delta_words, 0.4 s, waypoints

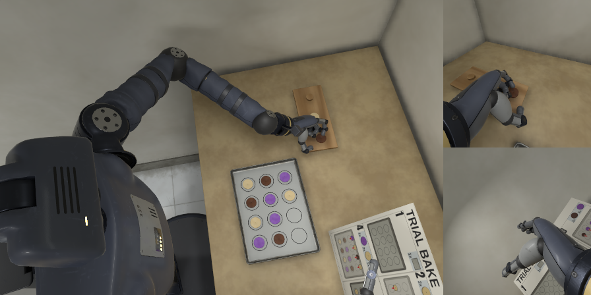R 244 721 7, 62 -17 76, 76 -11 -64, 96, tips 15 -12 123, 21 106 124, 4 106 125, -13 107 122, -28 104 102. L 180 1050 436, 45 79 -41, -68 0 -73, 30, tips 16 -15 107, 16 -78 107, 6 -43 74, -10 -40 66, -22 -39 60. Camera 1091, -11 92 38, 99 12 0

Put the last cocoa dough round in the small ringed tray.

R right 0 L right 11 down 5 away 20 tipaway 1 tipleft 1t500500500i500500500m500500499r500500500l500500500
